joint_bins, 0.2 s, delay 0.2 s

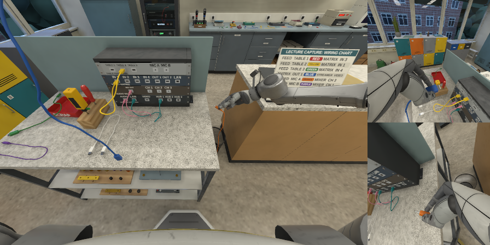R joints 79 75 -102 96 -28 31 -151, 610 -184 998, -30 85 -43, 81 -1 -59, 2, tips 16 35 134, 18 57 135, 7 48 67, -11 47 60. L joints 158 78 -106 109 -85 115 -37, 451 290 1422, 59 -1 -81, 0 -100 0, 5, tips 16 -36 134, 18 -67 136, 7 -48 67, -11 -46 60. Torso joints 713. Base. Head 0 48. Camera 134 -1 1410, 67 0 -74, 0 -100 0

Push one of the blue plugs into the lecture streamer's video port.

128 128 128 128 128 128 128 0 127 128 128 128 128 128 128 128 128 128 128 128 125 110 128 118 136 130 141 0 128 127 128 129 129 128 128 128 128 128 128 128 129 128 128 128 128 128
